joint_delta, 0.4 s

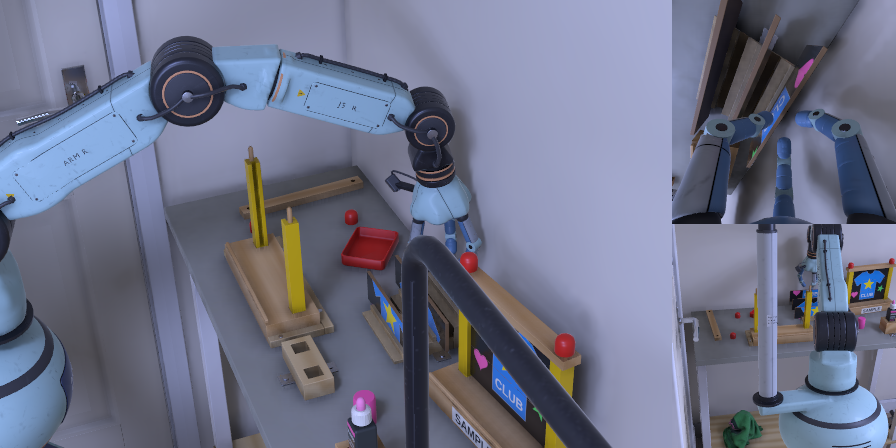R joints 12 46 56 4 60 -14, 653 -128 118, 14 0 -99, 99 1 14, 31, tips 0 -23 147, 20 12 146, -21 12 146. Torso joints 220. Base. Camera 58 -1476 1100, 25 81 -53, 95 -32 -5

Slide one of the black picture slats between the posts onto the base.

R499513520502462498488t500508500i494497500m504497500 B500500500
